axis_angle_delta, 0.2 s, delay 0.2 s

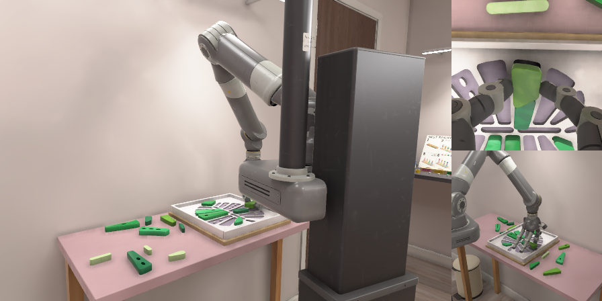R 487 -67 916, -1 0 -100, -97 -24 1, 30, tips 0 -28 177, 30 125 156, 0 25 179, -30 126 155. Base. Camera -535 515 1259, 91 -41 -12, -41 -91 1

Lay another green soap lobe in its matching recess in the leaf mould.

position: -0.1 0.0 -0.8; rotation: -0.03 0.02 -1.00 0.5; gripper: 1.5; thumb: 0.0 0.5 -0.1; index: 0.0 0.2 -0.2; middle: 0.0 -0.7 -0.2; ring: 0.0 0.0 0.0
base: 0.0 0.0 0.0
